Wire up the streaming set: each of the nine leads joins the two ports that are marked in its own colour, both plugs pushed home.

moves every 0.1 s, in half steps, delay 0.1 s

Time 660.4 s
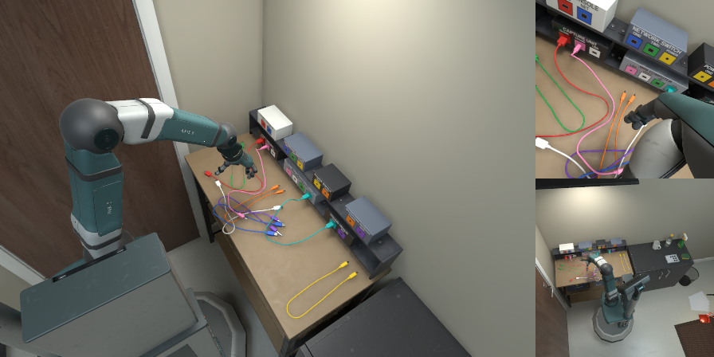C549 R476695424459591505587538531096t515488623i521604625m504605625e426586353

Ri495502499m501444473
Ri495503499m502449457
Rm501472460
Rm500493477
Rm501497493
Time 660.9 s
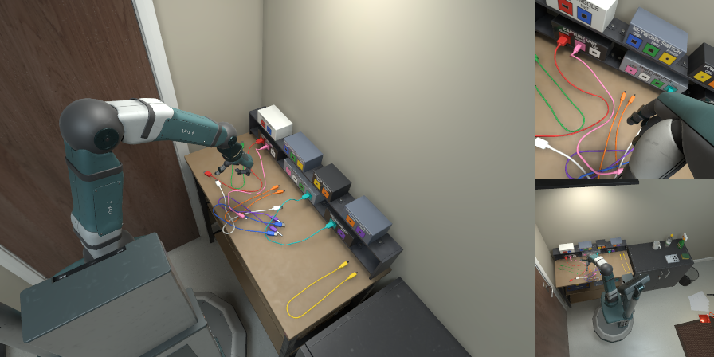C549 R476695424459591505587538531072t515488623i515606624m506545580e426586353

Rm501499495
hold
hold
Rm500500499
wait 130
R505480494501492494500t501508502i500492502
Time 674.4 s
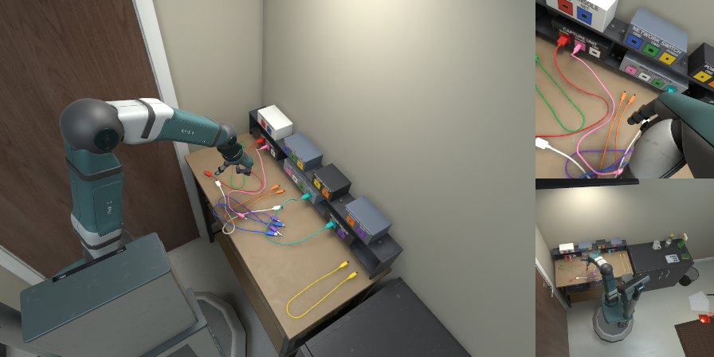C549 R476695424459591505587538531072t515488623i515606624m506544575e426586353

R509464486502482489500t501516502i500482502
R508480477503470480500t500515501
R505508474502460473500t500511500i500488500
R504534472502454469500t500509499i500490499
R503552468499454466500t500511500i500489500
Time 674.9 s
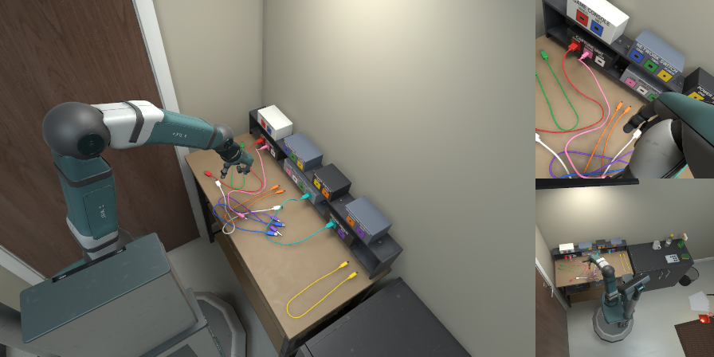C549 R478693418475597499581522554045t515505625i515587626m506544575e421584347

R502562469498458467500t500512500i500488500
R501568472497462470500t500511500i500488500
R501570474495468474500t500509500i500489500
R500568480496476478500t500509500i500495500
R501562484498484484500t500499500i500499500
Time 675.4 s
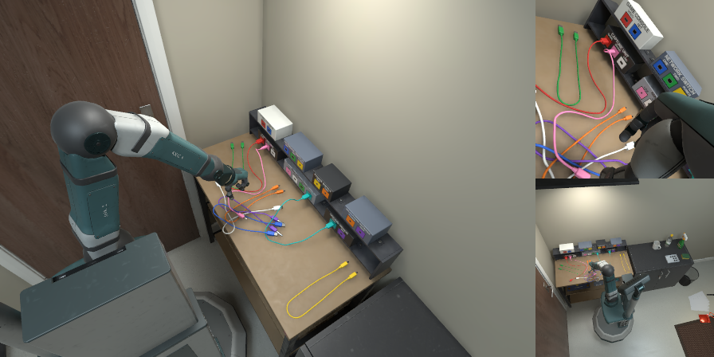C549 R479710410504600492561504579021t515520625i515569625m506544575e427587353

R500554490499490488500t500503499i500494499m500500499
R501544494500494493500t500504500i500498500
R502534499t500505499i500497499
R502520499t501509498i501493498m500500497
Rt500501500i500499500m500500501
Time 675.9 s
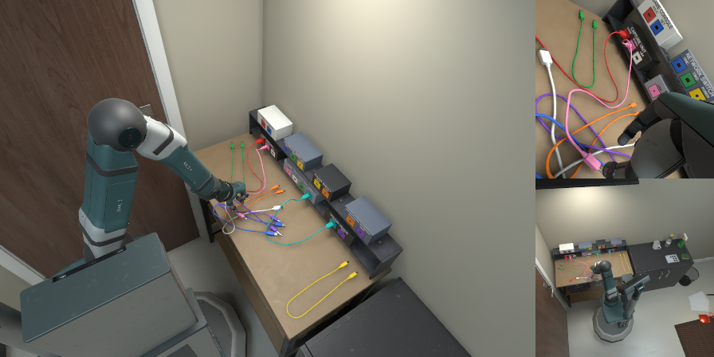C549 R480723409512599492555500584013t515526624i516565625m507544574e435591360

Rt500504499i500496499m500500499
Rt499496501i499505501m500500502
R500504500499498498500i499506501
R502518499496492495500
R502534499496486491500
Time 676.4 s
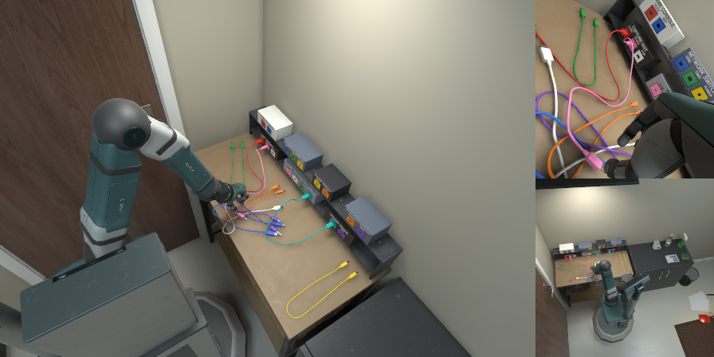C549 R480725408514599491553500585015t515526624i515567625m507544574e436592361

R503544500494486489500
R502544499496488491500
R502538499496492495500
R502530499498496497500
R500522500
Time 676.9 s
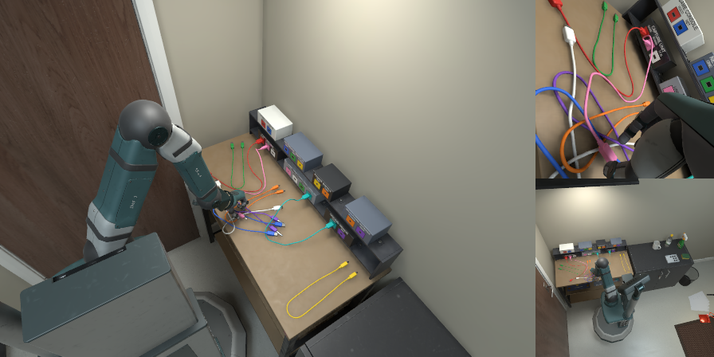C549 R481735408521597489545500589015t515525624i515568625m507544574e444598370

R500514500
R500508500
R500502500
hold
Rt500505500i500495500
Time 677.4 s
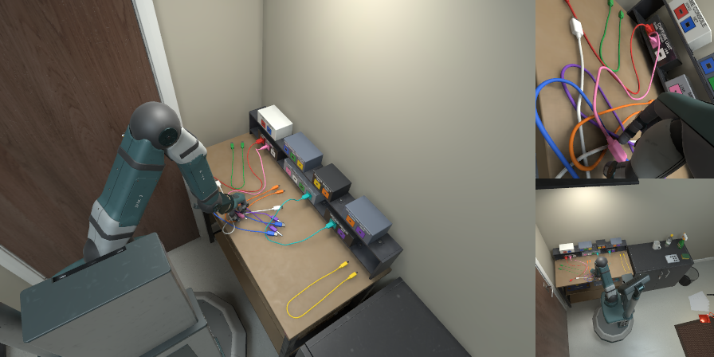C549 R481737408522597489545500590015t515525624i515568625m507544574e445600371

hold
Ri500495500
Rt500504500i501495500
Rt500503500i501495500
Rt500503500i501494500
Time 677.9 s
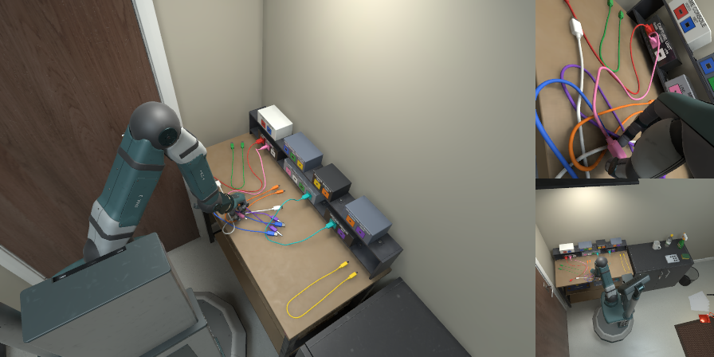C549 R481737408522597489545500590006t515532624i516561626m507544574e445600371

Rt500504500i500494500
Rt500504500i501494500
Rt499500500i500497499
Rt500506498i501492497m500500499
Rt501512496i502487495m500500497
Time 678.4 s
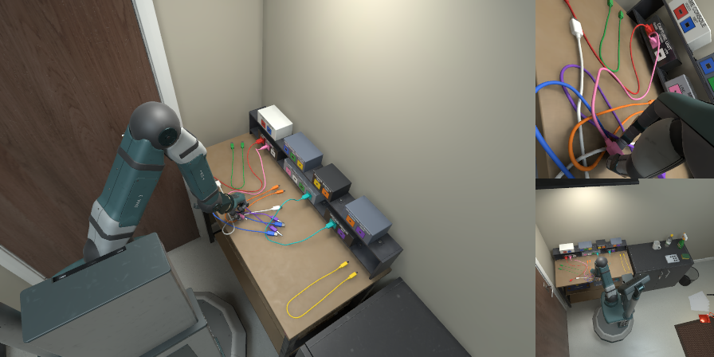C549 R481737408522597489545500590003t515533625i516557626m507544574e445600371

Rt502515496i503485495
Rm500500497
Rm500500497
Rm500500497
Rm500500497
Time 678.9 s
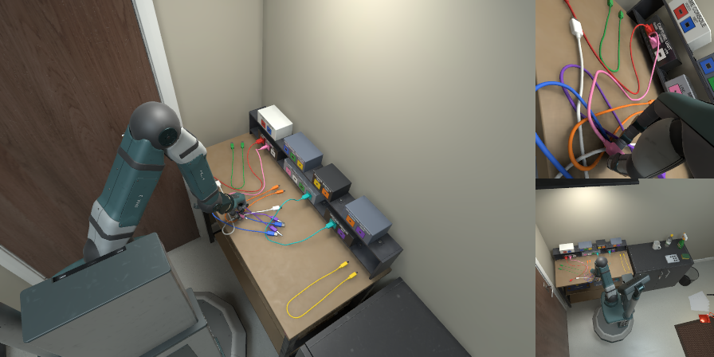C549 R481737408522597489545500590000t515534625i517556626m507544570e445600371

hold
R500500500499496498500m500500497
R497504502496484488500t501511497i500488496m500500497
R495510504492470476500t501510497i500490496m500500497
R495512504490462470500t501509497i500491497m500500497
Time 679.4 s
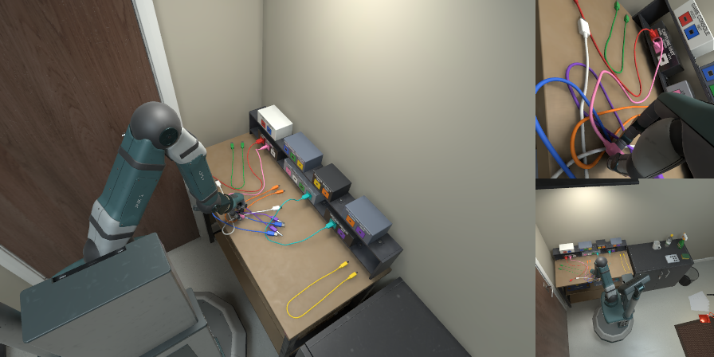C549 R481738408532594489534499594001t514534625i516555626m507544565e446601373

R495514504490462467500t501509498m500501498
R496514505494464465500t502509498i501493498m500501500
R498514507494466462500i501494498
R500514510495470461500t503510498i501496499m500500502
R501514512499472458500
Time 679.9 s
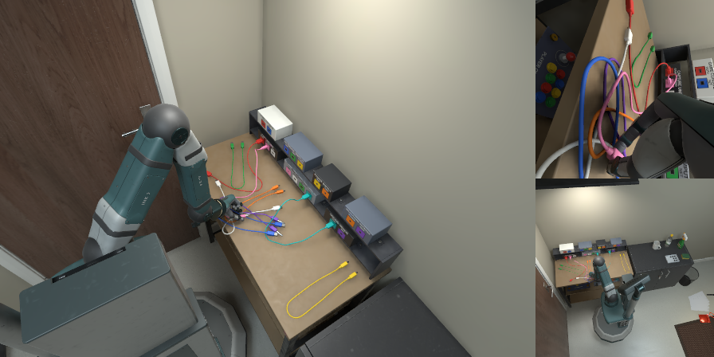C549 R481739410564577499502500600003t512529626i517551624m507545564e449608380

R502512513499472458500
R504512515494474459500m500500501
R505510516485474461500
R505510516479472463500m500499501
R506508515478474461500
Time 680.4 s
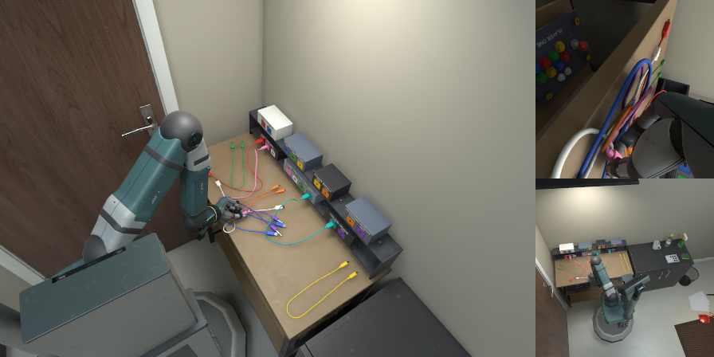C549 R482739413586550513478513597004t512528626i517550624m507544566e453618389

R506508515481476464500
R506506511488486477500
hold
R502504503
R502504503500500500500
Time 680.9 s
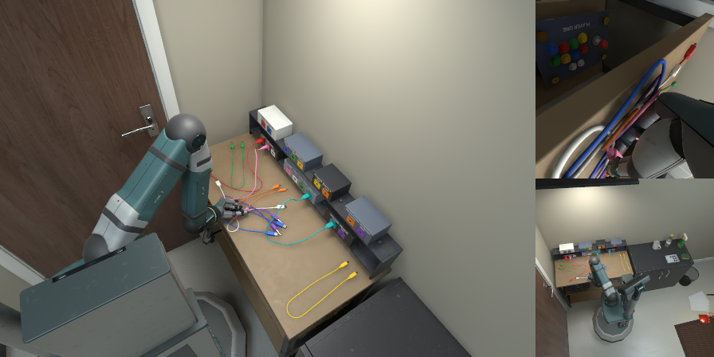C549 R483739415591536519470526592003t512529626i517551625m507544566e453622391

R500500500
hold
hold
hold
R500500500
hold
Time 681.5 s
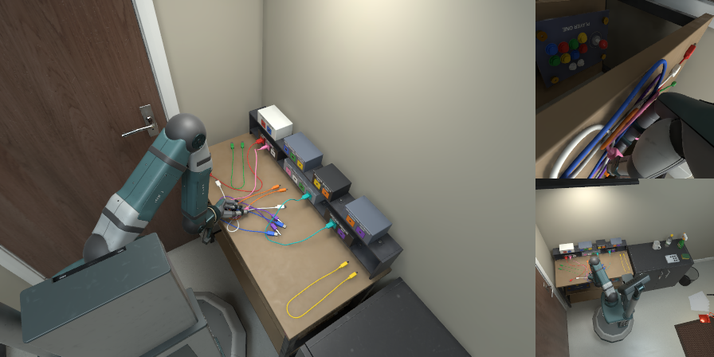C549 R483739415591536519470526592003t512530626i517552625m507544566e453621391

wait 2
Rm500500501
Rt503509498i500497499
Rt503506498i499502500m500500504
Rt503502499i499508500m499500506
Rt503500499i499508500m499500506
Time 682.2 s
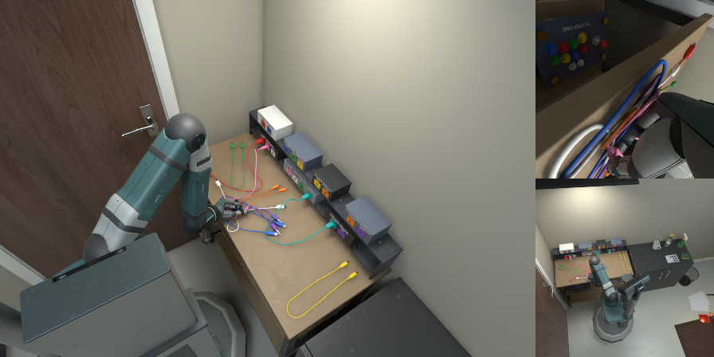C549 R483739415591536519470526592003t513532625i516556626m507543570e453621391

Ri499508500m500499503
Ri499506500m500500502
Ri499505500
Rt500502500i499502500
Rt500505500i500497500
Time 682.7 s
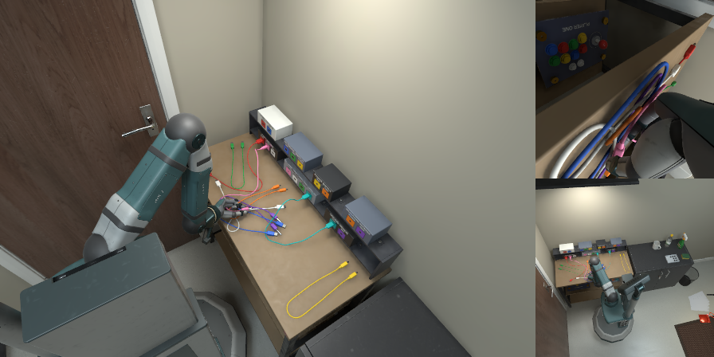C549 R483739415591536519470526592007t515531624i515564625m506544574e453621391

hold
Rt500501500i500496500
Rt500499500i500496500
Ri501496500
Ri501495500
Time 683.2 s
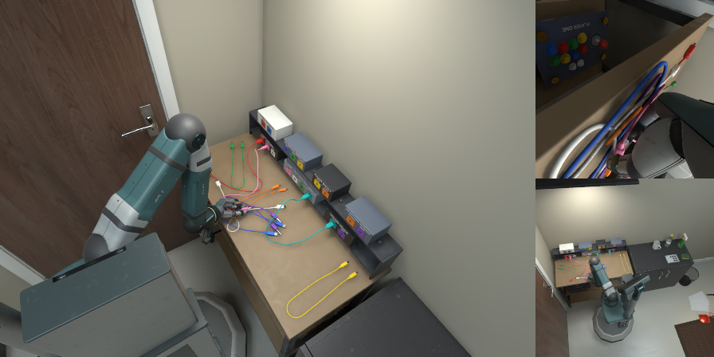C549 R483739415591536519470526592004t514533625i516559625m506544574e453621391

Ri501495500
Rt501507498i500495498m500500499
Rt502516496i502488496m500500497
Rt502522493i503483492
Rt502521493i503482493m500500497
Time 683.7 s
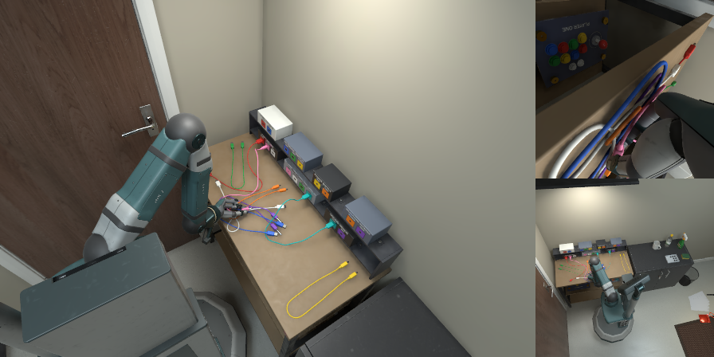C549 R483739415591536519470526592001t515534625i516556625m506544573e453621391

Rm500500497
Rm500500497
Rm500500497
hold
R502490503t503521493m500500497
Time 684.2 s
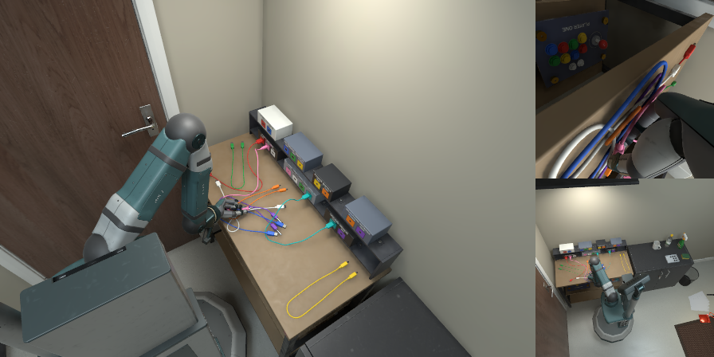C549 R483739415591536519470526592000t514535625i516556626m506544568e453621391

R506474508497498500500
R514458519490496497500
R524448535482490496500m500500497
R538454554472486493500
R554464572466482491500
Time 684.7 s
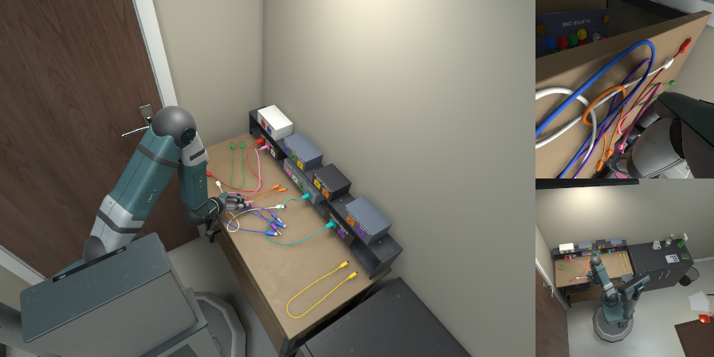C549 R487730421591535520467536587000t515535625i516556626m506544565e446608382

R564478582464482492500m500501498
R570492583466482495500
R569504575472486496500
R564510565480490497500
R557512552486494498500
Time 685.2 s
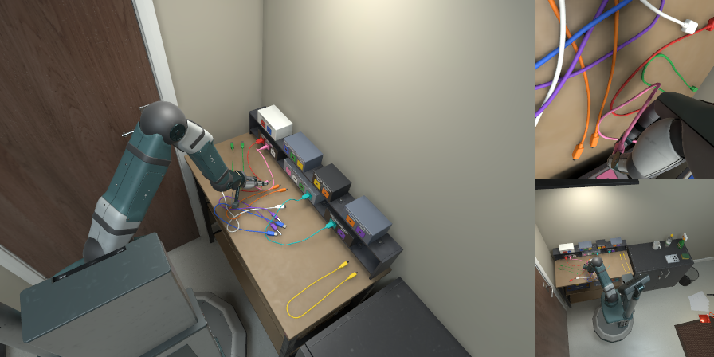C549 R507727444590536524457562565001t515535625i516556626m506545562e447609383

R549512541492496499500
R540510533
R531508524497500500500
R520506513
hold
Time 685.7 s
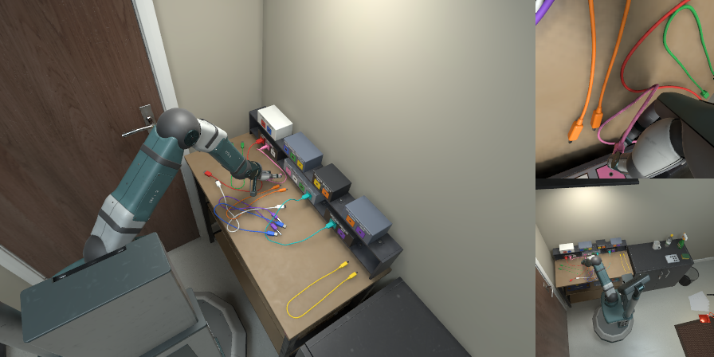C549 R517730452590537524457566562001t515535625i516556626m506545562e452615387

R500500500
hold
hold
R501500502
R505498504
R506496505498500501500
